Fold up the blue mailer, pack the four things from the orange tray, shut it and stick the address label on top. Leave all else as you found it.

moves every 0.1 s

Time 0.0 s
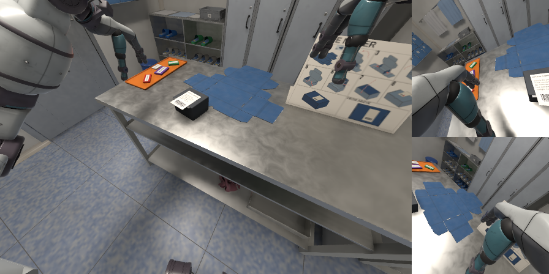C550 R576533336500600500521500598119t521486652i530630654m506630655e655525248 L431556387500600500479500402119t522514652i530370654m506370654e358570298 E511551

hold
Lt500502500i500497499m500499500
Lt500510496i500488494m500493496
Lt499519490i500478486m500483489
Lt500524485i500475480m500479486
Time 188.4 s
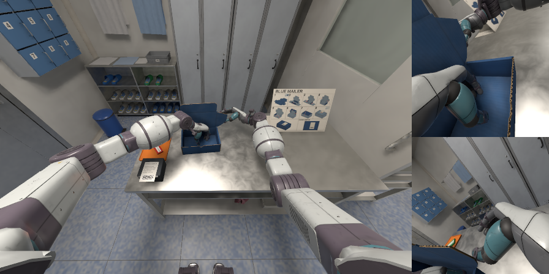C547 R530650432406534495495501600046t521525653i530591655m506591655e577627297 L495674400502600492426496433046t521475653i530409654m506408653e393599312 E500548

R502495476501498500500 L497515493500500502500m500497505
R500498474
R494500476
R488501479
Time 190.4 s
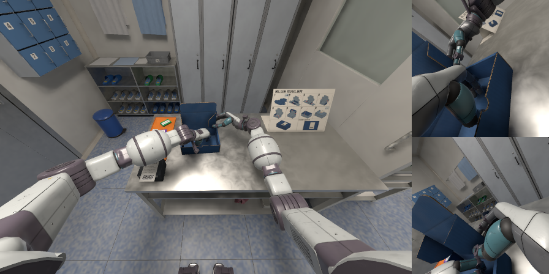C547 R515649417406534494493500600026t521532654i529578655m506578655e576638282 L495673397496596528426516435043t518471652i530409654m506407655e385606302 E500548

R484502504i500494500m500494500 Lt503508502
R484499505i500494500m500494500e498498503 Lt505510503
R486501505i500493500m500494500e502498503 Lt505510503
R492502504t501501500i500493499m500494499e502499502 Lt506511503
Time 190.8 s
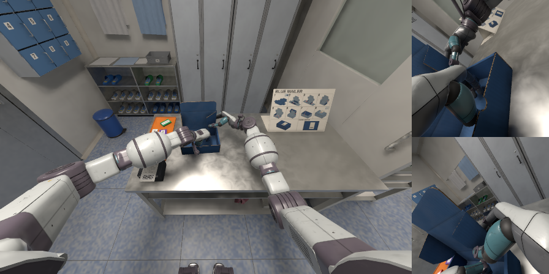C547 R509648418406534494493500600022t520528653i529570655m506571655e575638284 L495673397496595530426517435042t519471653i530409654m506408655e385608300 E500548

Ri500493499m500494499
Rt501503500i500498499m500499499 Lt507512502
Rt502515497i500493497m500497498 Lt507513502
Rt503529492i500485493m501493496 Lt507514502
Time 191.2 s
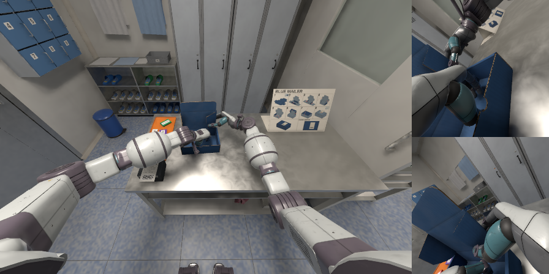C547 R509648418406534494494500600011t521534652i530565653m506567653e575638284 L495672397496595530426517435042t520471653i530409654m506408655e385608300 E500548

Rt504538487i499478489m501489494 Lt508514502
Rt503529489m501490494 Lt508515502
Rt503529489i498478490m501488495 Lt508516501
Rt503530489m501487495 Lt508517501
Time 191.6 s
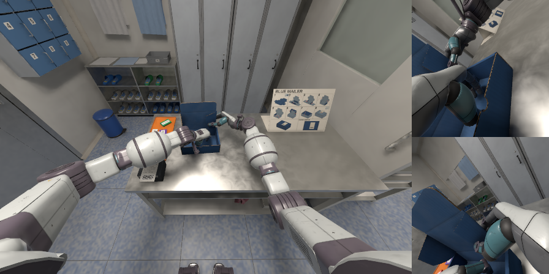C547 R509648418406534494494500600004t522539651i530562653m507565653e575638283 L495672397496595530426517435043t520472653i530409654m506408655e385608300 E500548

hold
Lt508517502
Lt509517502
hold
Lt509518502
L496518499
Lt509519502
hold
Lt510519502
Lt510520502
hold
hold
Lt510521501
hold
hold
Lt510521501
hold
hold
Lt510522501
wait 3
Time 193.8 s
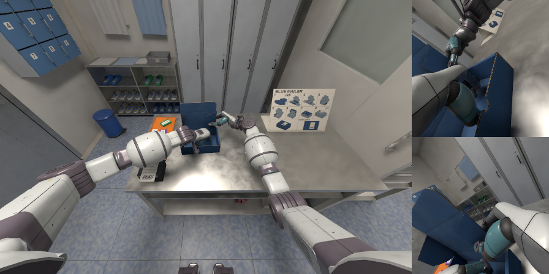C547 R509648418406534494494500600003t522539652i529561653m507564653e575638283 L496672398496595531426517436045t521474653i530409654m506408655e385607301 E500548

Lt510522500
hold
hold
Rm499488492
hold
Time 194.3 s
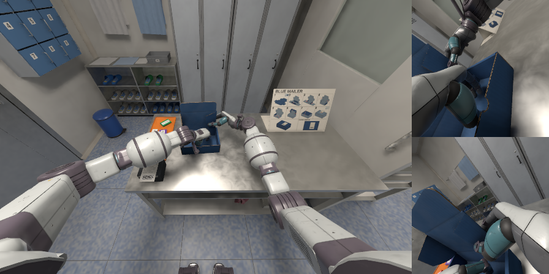C547 R509648418406534494494500600003t521539652i529561653m505564653e575638283 L496672398496595531426518436046t521475652i530409654m506408655e385607300 E500548

hold
Rm503489494 Lt510521502
R500503502498500500500
R500502505491500499500
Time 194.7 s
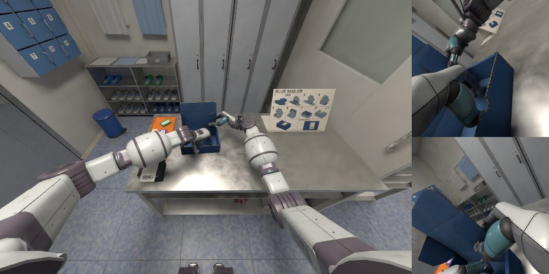C547 R509648418406534493494502600003t521539652i529561653m507564653e575637284 L496672398496595531426518436046t521474652i530409654m506408655e385607300 E500548

R500502509485500498500 Lt511521501
R500502511483500498500
R500502511482500498500
R499502510482500498500
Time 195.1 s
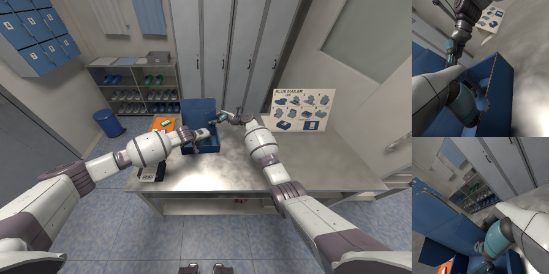C547 R509648421407533485494527596004t521538652i529561653m507564653e577632291 L495672398496595531426518436046t522475652i530409654m506408655e385607300 E500548

R500502509484500498500i499481490m500487493 Lt510520502
R500501506490500499500
hold
R500500501502500500500
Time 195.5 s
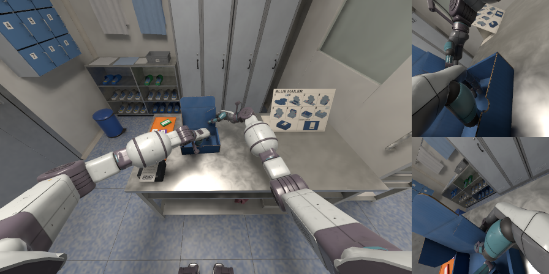C547 R509649422407531481494538592004t520538652i530560653m506564653e577628295 L496672398496595531426517436046t522474653i530409654m506408655e385607300 E500548

R501500499507500500500
R501499497511500501500
R501500496511500501500
R501501498507500501500
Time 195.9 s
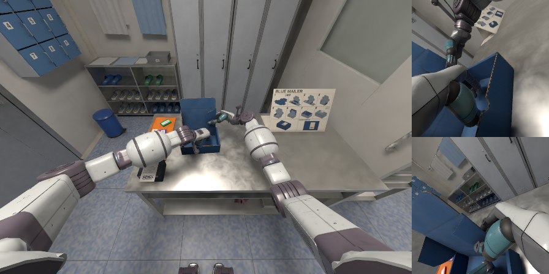C547 R509648421407534486494523597004t521538652i530561653m506564653e577631291 L496672398496595531425517436046t522474653i530409654m506408655e385607300 E500548

R501501500
hold
Lt509520501
Rt503523493i499487494m501491495
Rt501507499i500496499m500497499
Rt500499500i499500500m500501500 Lt508519501
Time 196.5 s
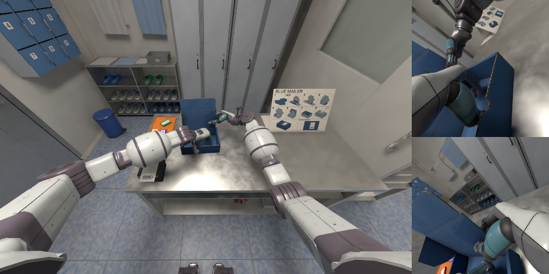C547 R509648421407533486494522597005t521538652i531561653m506564653e577632290 L495672398496595531426518436046t522475653i530409654m506408655e385607300 E500548

Ri499501500
Rt500500499m500501499
Rt501500499i500501499 Lt507519501
Rt501498500i500503500m500503500
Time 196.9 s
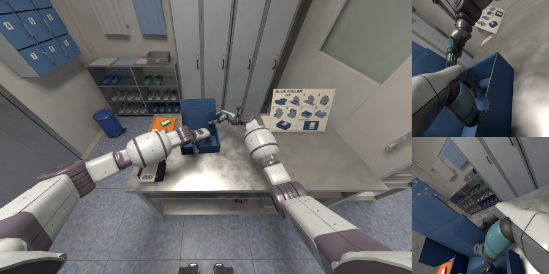C547 R509648421407533486494522597009t520535652i530562653m506566653e577632291 L495672398496595531426517436045t522474653i530409654m506408655e385607301 E500548

Rt501495500i500513500m500510500
Rt501492501i500519501m500516501
R499502502t501489501i500519501m500517501
Rt502486501i500516501m500514501 Lt507519501
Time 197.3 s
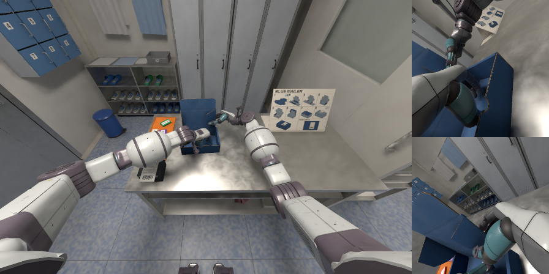C547 R509648421407533486494523597034t521526653i530580654m506581654e577632290 L495672398496595531426517436045t521474653i530409654m506408655e385607300 E500548

Rt502487500i500511501m500510501
Rt501490499m500506500
Rt501495499 Lt507519502
Rt501499500
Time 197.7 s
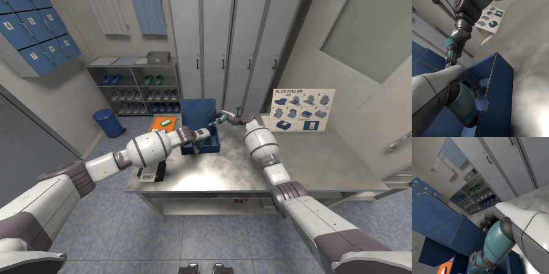C547 R509648421407533486493523597058t522512652i530591655m506591654e577632290 L495672398496595531426517436045t521474652i530409654m506408655e385607300 E500548

Rt501502500
R501502502t500504501
R510502501t500505501
R520502501t500506501
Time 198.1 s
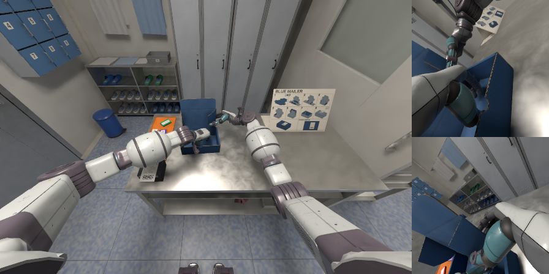C547 R512648421407533486494523597056t522515653i530591655m506591654e578632290 L496672398496595531426518436045t521474653i530409654m506408655e385607300 E500548

R529503500t500506500
R534502500
R539501499499500499500t499502500
R542497498500499495500t499501500 L496514498t507519502
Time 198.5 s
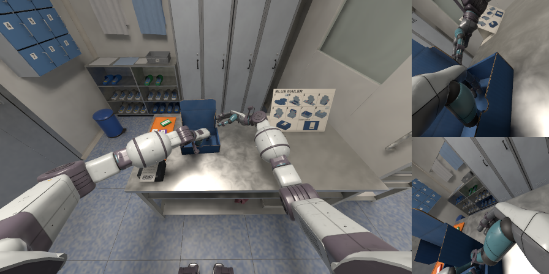C547 R527648419407535486494523597051t522520653i530591655m506591654e585631288 L496672397496595531426517436045t521474653i530409654m506408655e385607300 E500548

R547490497500496486500t499502500 L496496499t506519502
R551482498500494478500 L496474499
R552475497500493474500t500503500 L498451497
R548478495500493475500t500503500 L497443489t497490499e482476502
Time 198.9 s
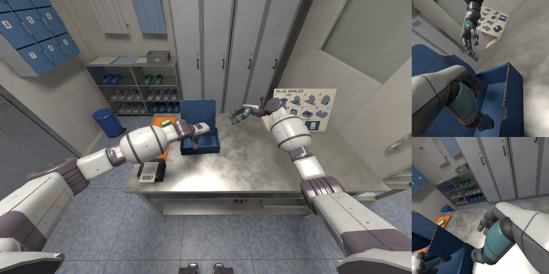C547 R549640416424561479494525597049t521522653i530591655m506591654e602621289 L495657395497595531426519435063t527492655i530409654m506408654e381604300 E500548

R530489495500495484500t500503500 L487461471t495484499e472480490
R510500497499498494500 L473479460
L458493457499501500500t498492499
L448496463499502500500
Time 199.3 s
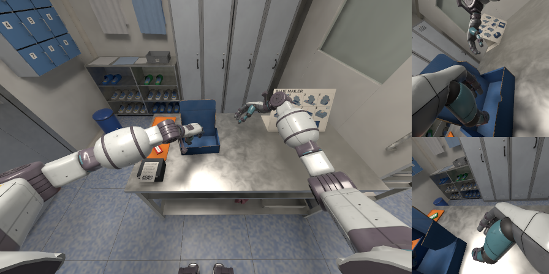C547 R555638415430568477494526596047t521524653i530591655m506591654e608616291 L481647380497595532425519436047t522476654i530409654m506408654e366596291 E500548

L442500471498503500500
L440503478496505500500
L438503487495507501500e461455471
L438503497494508502500
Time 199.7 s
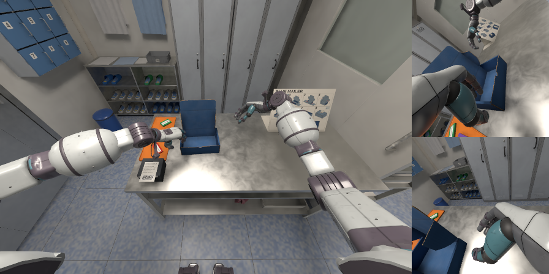C547 R555638416430568477494526596047t521524653i530591655m506591654e608616292 L456647373498596529420516442046t522475653i530409654m506408654e347582277 E500548

L447504512493510502500
L457506524493512502500
L463505536493513502500
L468505544492514502500
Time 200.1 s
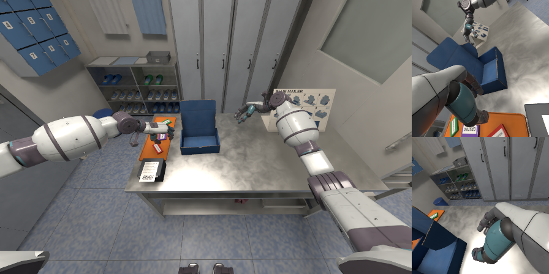C547 R555639415431568477494526596047t521524653i530591655m506591654e608616291 L438649384500598520411509456046t522475653i530409654m506408654e344570278 E500548

L473506550491515502500
L475510553491516503500
L475515553492515503500
L477526548494512503500
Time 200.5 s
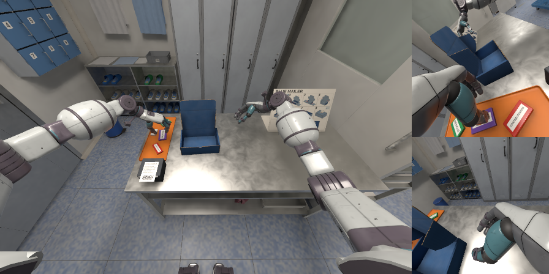C547 R555639415431568477494526596047t521524653i530591655m506591654e607616291 L428653406501600509403503477046t522475653i530409654m506408654e358575296 E500548

L480534541495509503500
L488528525497505502500
L495512510
L498503500
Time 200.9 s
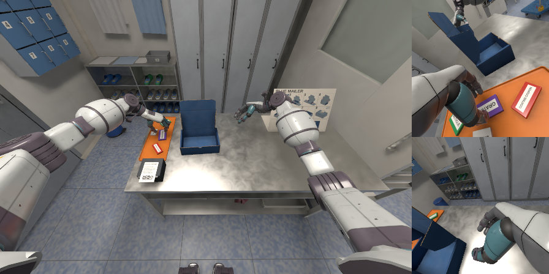C547 R554639415431568477494526596047t521524653i530591655m506591654e607616291 L424661415500600505401501484046t522475653i530409654m506408654e372581307 E500548

hold
L499503498500500501500
hold
R500503501
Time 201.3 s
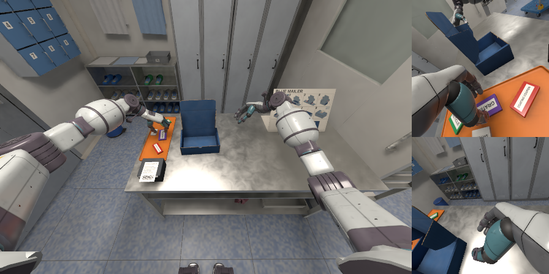C547 R555639415431568477494526596047t521524653i530591655m506591654e607616291 L424662415499600505401500484046t522475653i530409654m506408654e372581307 E500548

hold
hold
R500501499
hold
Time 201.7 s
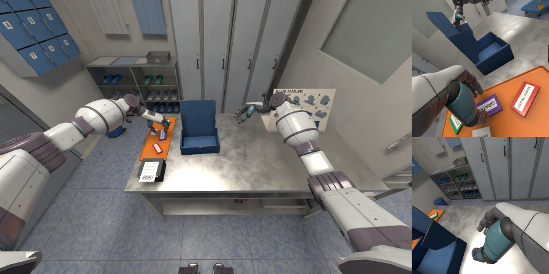C547 R555639415431568477494526596047t521524653i530591655m506591654e607616291 L424661415499600505401500484046t522475653i530409654m506408654e372581307 E500548

hold
L502509500500501500500t500504500i500497500m500497500
L503518499501502500500t500507500i500493500m500493500e505505502
L503522498501502500500t500510500i500490500m500490500
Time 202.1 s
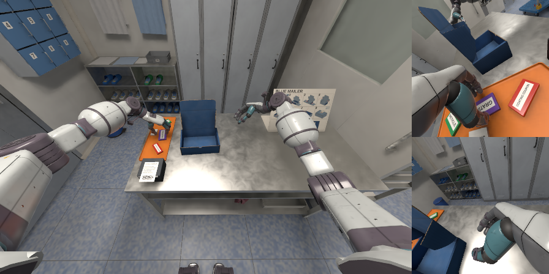C547 R555640415431568477494526596047t521524653i530591655m506591654e607616291 L424667415499600506401500485055t522480653i530404654m506404655e373582308 E500548

L503519499501502500500
L502516499
L501513499t500502500
L500510500
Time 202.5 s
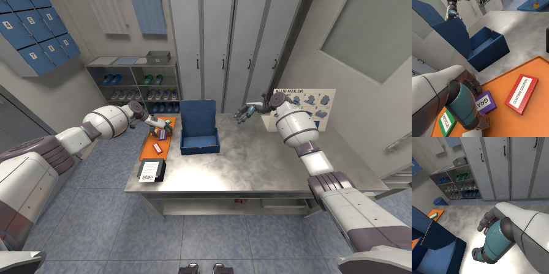C547 R555640415431568477494526596047t521524653i530591655m506591654e607616291 L425672414499600506401500487067t521486653i530398654m506398655e375585308 E500548

L500508500
hold
L500505499
L500505500
